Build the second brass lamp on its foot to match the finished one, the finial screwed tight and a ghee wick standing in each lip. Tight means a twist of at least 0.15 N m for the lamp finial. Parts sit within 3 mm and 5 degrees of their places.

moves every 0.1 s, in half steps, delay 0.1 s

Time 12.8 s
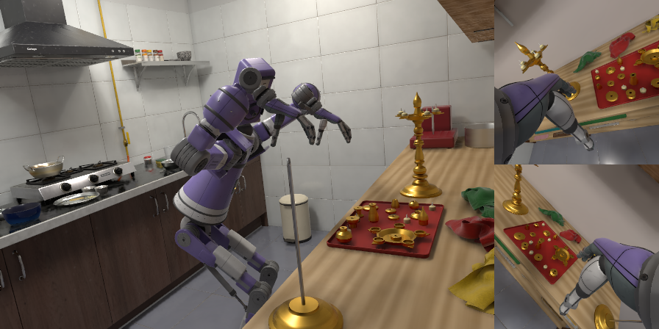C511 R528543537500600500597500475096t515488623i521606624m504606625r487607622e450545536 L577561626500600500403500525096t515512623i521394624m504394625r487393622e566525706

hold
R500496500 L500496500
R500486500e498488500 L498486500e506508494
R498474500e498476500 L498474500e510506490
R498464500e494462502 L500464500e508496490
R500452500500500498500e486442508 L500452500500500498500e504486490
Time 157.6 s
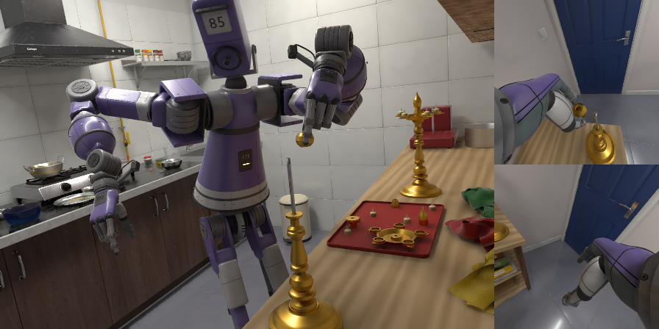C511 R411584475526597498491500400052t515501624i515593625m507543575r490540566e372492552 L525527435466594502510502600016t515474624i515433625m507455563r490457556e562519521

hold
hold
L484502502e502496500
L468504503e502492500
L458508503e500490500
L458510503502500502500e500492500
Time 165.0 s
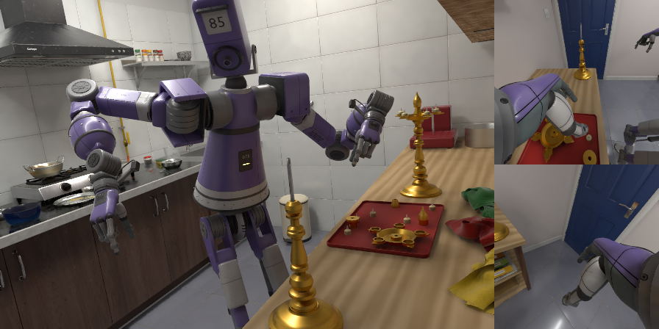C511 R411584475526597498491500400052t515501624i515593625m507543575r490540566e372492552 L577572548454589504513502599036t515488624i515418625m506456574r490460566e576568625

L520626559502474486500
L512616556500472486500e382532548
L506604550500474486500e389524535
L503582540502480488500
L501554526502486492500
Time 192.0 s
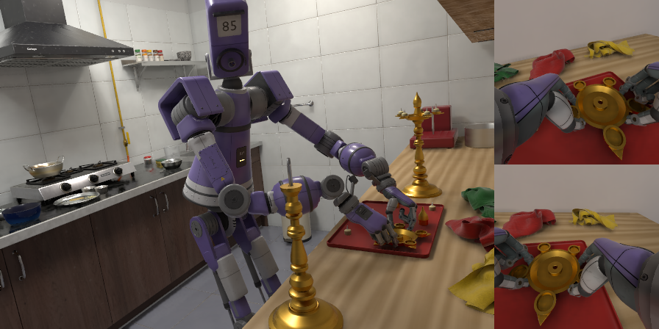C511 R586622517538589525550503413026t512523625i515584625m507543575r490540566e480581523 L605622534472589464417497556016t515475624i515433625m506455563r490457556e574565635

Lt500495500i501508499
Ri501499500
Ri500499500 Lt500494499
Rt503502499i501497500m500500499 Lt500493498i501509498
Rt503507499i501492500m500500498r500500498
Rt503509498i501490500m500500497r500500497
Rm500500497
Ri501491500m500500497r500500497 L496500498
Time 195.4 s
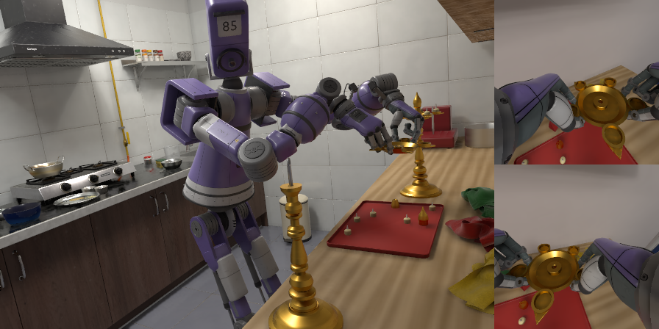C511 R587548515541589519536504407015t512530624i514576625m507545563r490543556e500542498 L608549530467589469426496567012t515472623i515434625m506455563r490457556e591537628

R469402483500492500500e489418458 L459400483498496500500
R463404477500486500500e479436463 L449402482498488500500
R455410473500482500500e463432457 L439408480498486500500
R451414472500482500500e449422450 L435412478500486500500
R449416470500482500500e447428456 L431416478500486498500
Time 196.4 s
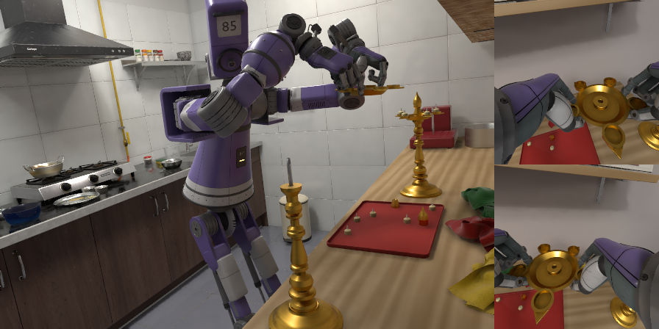C511 R565509503536589527555503417014t513531624i514576625m507545563r490543556e483512480 L583509521474589463413496550012t515472623i515434625m506455563r490457556e593516607

R490482498 L482478493e498470496
R498490502500496500500
hold
hold
B500500499
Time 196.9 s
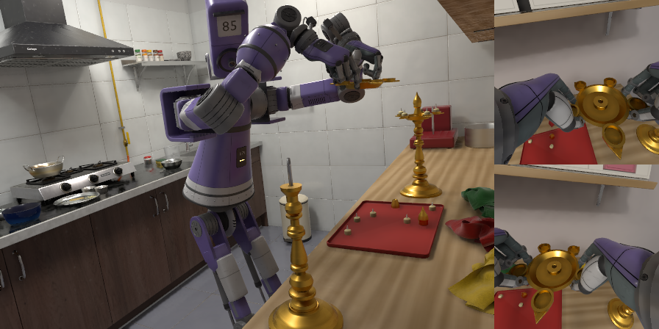C511 R563506501535589529557504418014t513531624i514576625m507545563r490543556e481510479 L581506521475589462412496547012t515472623i515434625m506455563r490457556e593510606

B502497492
B504491479
B507484464
B510478450
B512473439
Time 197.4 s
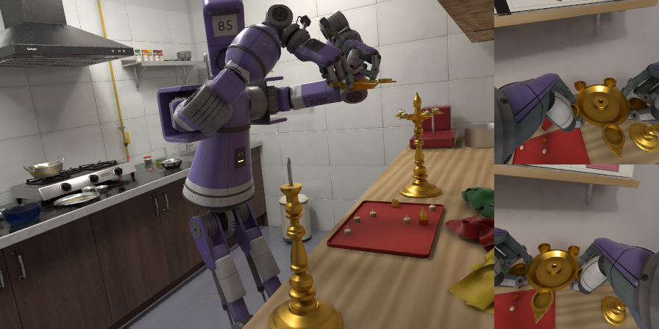C511 R552506488537589525550504413014t513531624i514575625m507545563r490543556e468510474 L571506506472589464417496555012t515472623i515434625m506455563r490457556e591510589

B513469430
B513468427
B514467424
B513468427
B512470433
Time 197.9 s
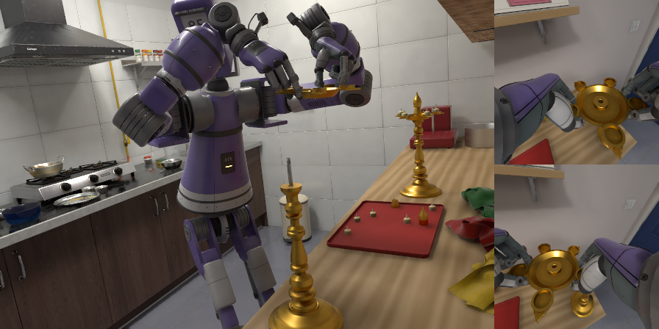C511 R514506455543589514525504403014t513531624i514575625m507545563r490543556e429510464 L537506467463589473435496575012t515472623i515434625m506455563r490457556e579510542

B510475444
B509480455
B506486467
B503493482
hold
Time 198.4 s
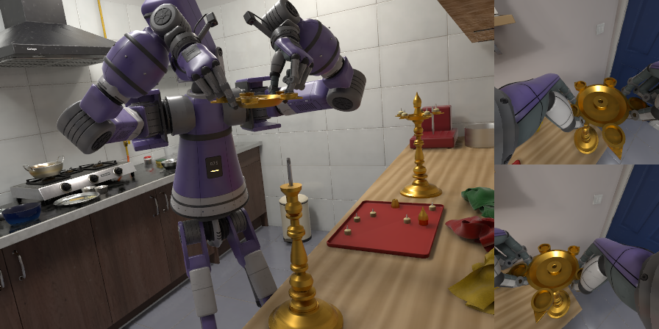C511 R490506442545589508511504401014t513531624i514576625m507545563r490543556e408510463 L514506450460589479446496584012t515472623i515434625m506455563r490457556e567510520

hold
hold
hold
hold
hold
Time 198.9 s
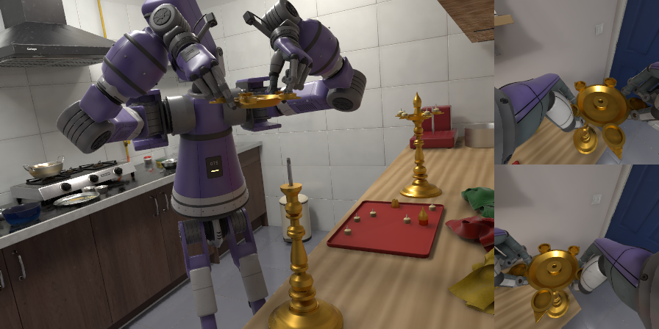C511 R490506442545589508510504401014t513531624i514576625m507545563r490543556e407510463 L514506450460589479446496584012t515472623i515434625m506455563r490457556e566510519

hold
R504500504 L496498504
R502508506 L494506506
R502520512498496498500 L492518512498500500500
R501536518498494498500 L491534520496496498500t500496500
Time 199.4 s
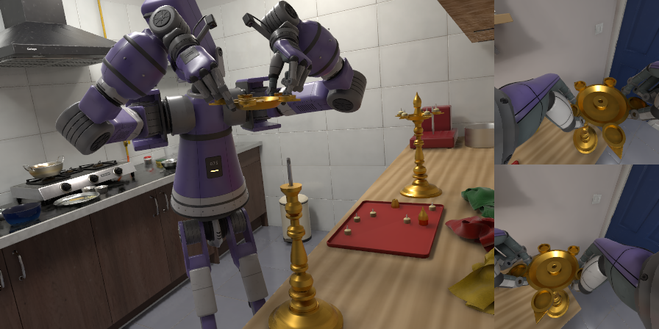C511 R490507442545589508511503401014t513531624i514575625m507545563r490543556e407511463 L514508451460589479446496584012t515472623i515434625m506455563r490457556e567510519

R503550524498494498500 L493546528496496498500
R503566534496496498500 L495560536496500498500i501509498
R505574542496500496500 L497570540494504498500
R506580550496504496500 L499576542494506498500t500495499
R506576550496504498500 L503572542496508498500
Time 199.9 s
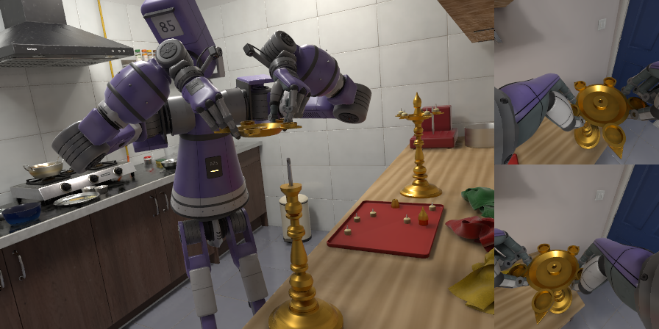C511 R490525451547588505511500401014t512532624i514575625m507545563r490543556e401524465 L514525460462589475445500583012t515472624i515435625m506455562r490457556e573522528

R509570542496498498500 L503564540496502498500i501509498
R511560532498490498500 L501556538496496496500
R509542522498488498500e486524508 L497540528496494496500
R508526514498492498500 L495526518496494498500e506508514
R506516508 L498512510
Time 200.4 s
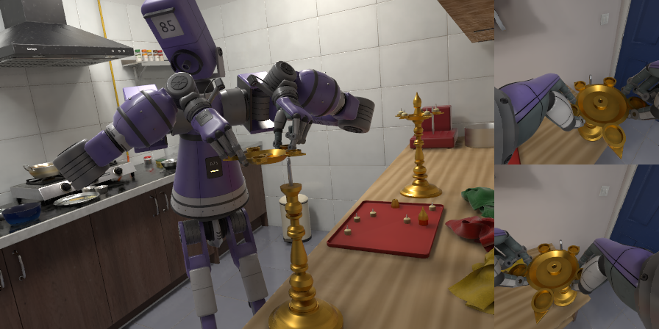C511 R492538458548588505515497401014t513531624i514575625m507545563r490543556e399531467 L516538468465589472442503582012t515472624i515435625m506455562r490457556e577529536

R506506504500496498500 L498502504
hold
R502498502
L494496500
hold
hold
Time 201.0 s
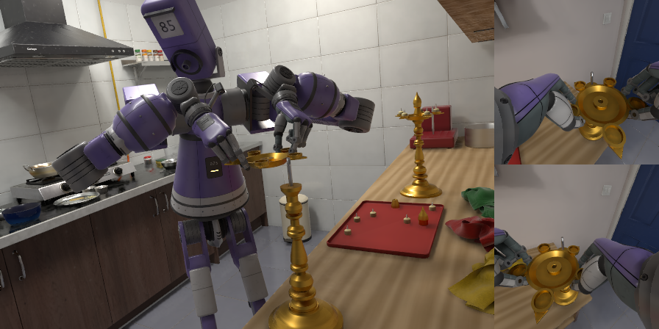C511 R492540458548587506517497401014t513531624i514575625m507545563r490543556e398533467 L516540469466589471441504581012t515472624i515435625m506455562r490457556e577530537

R506484498 L498482496
R508468492498500500500 L500468488
R513450478 L505450474
R519444463500500500500 L511444458
R530456439 L522456435498504502500
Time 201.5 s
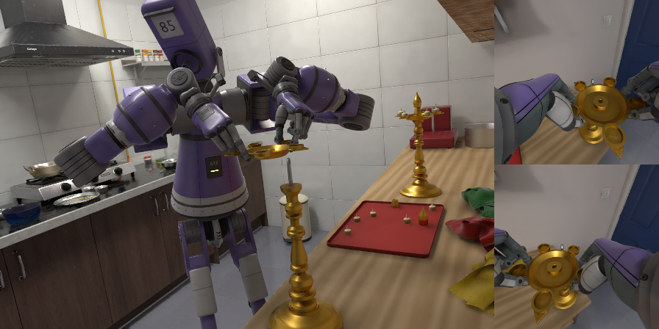C511 R494532454548588505516497401014t513532624i514575625m507545563r490543556e401528465 L518532464466589471441504581012t515472624i515435625m506455562r490457556e576526533

R538478421 L530476419
R538494425 L530490421498502500500
R532496437 L524494435
R521502461 L513502458
R513508482 L505506478
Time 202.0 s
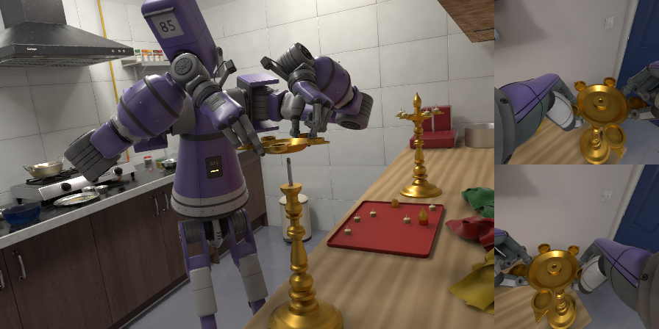C511 R501530436548588506516498401014t513532624i514575625m507545563r490543556e408526464 L525530446465589472442503581012t516472624i515435625m506455562r490457556e573525528

R508508494 L498506490e500498500
L496500496
hold
R504498502
hold
hold
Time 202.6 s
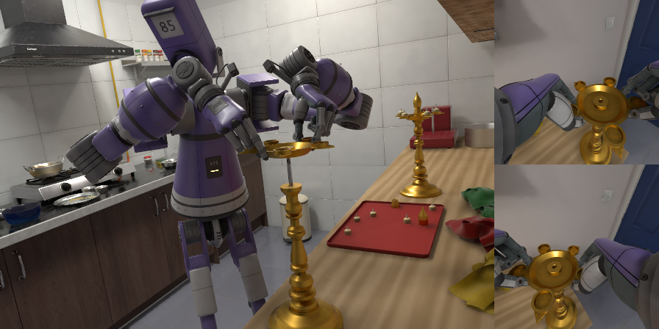C511 R502531435548588505516497401014t513532624i514575625m507545563r490543556e409527464 L526531445465589471441503581012t516472624i515435625m506455562r490457556e573525529

hold
R504502502500500498500 L494496498498502498500
R502506502500500496500e494502500 L494500498500502496500
R502510504e492502502 L494504500
R502512504 L494508500
R504510504 L496508500
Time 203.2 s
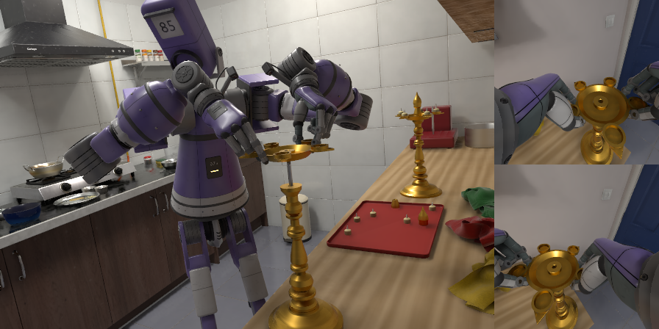C511 R502533435549587505515497401014t513532624i514575625m507545563r490543556e407528464 L526533445467590472442504581012t515472624i515435625m506455562r490457556e573526528

R504512504 L496510500
R504506502 L496504500
hold
hold
hold
R504508504 L494506500
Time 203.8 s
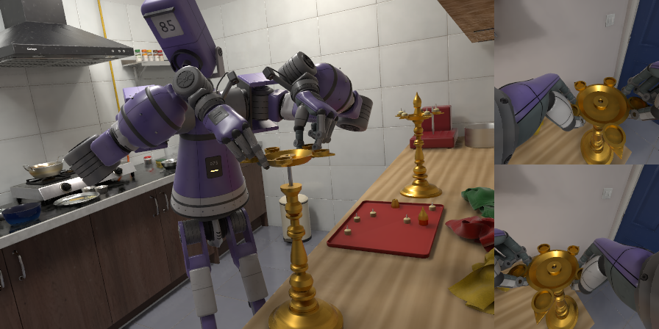C511 R502536435549587505516497401013t513532624i514575625m507545563r490543556e407529465 L526535445467590472442503581012t516472624i515435625m506455562r490457556e573527529

R504520504 L494518500
R504534502500498500500 L494532500
R504540502 L494538500
R502538504 L494534500
R502528504 L494526500
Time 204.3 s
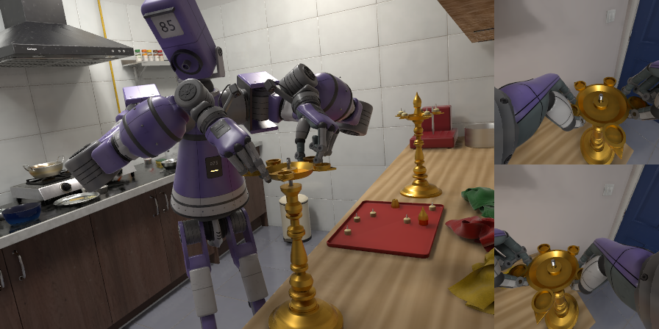C511 R502544435549587506516498401013t513532624i514575625m507545563r490543556e405534466 L526544445467590472442503581012t515472624i515435625m506455562r490457556e573532531

R504520504 L494520500
R504518502 L496516500
L496506500
R504502504
Rt502507499i501494499 L494498500498502500500
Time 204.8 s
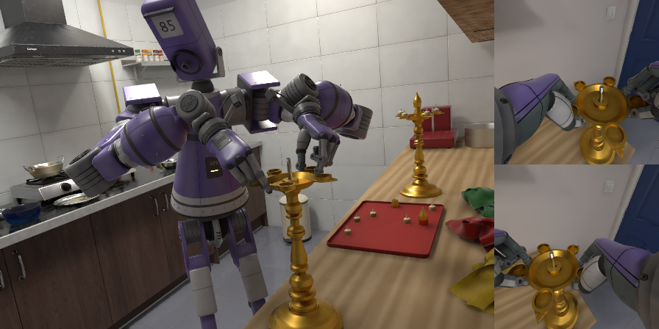C511 R502548435549587506516497401010t513534623i515572625m507545563r490543556e404536467 L526548445467590472442504581011t516472624i515436625m506455562r490457556e574534532

hold
R504500502 Lt500495499
R500502502t502500500i501497500m500499502r500499502 L498500500t500499499i501504499m500500502r500501502
R498504500t502493500i501498500m500498507r500499505 L500502502t499501500i500499500m500501507r500503506
R496506500t501483501i500505501m500500508r500497509 L502504504t499509501i500489501m500503508r500501507
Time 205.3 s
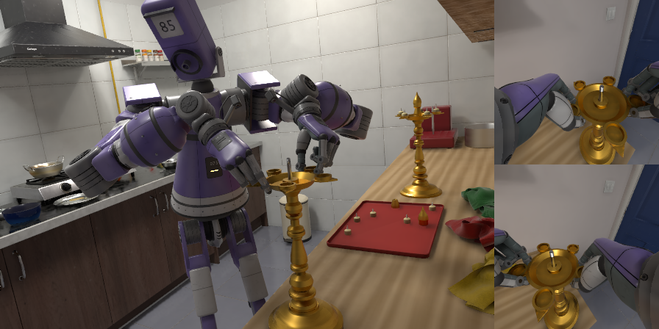C511 R502548435550587506516497401008t514534623i515570625m507544565r490542558e404537467 L526548445466590472442504581011t516472623i515436625m506456565r490458558e574534533

R494508500t500489501i500500501m500499509 L504504504t499505501i500493501m500501509r500501506
R492506500t500488501i500506501m499500507r500499505 L506504504t500509501i500490501r500501505
R492506500t500497500i500501500r500500502 L506504504t500502500i500499500m500498504
R492508498t500493500i500507500m499501505 L506504504t500507500i500494500m500499503
R492508496t500491500i500509500m500501504 L506504502t500510500i500491500m500499504
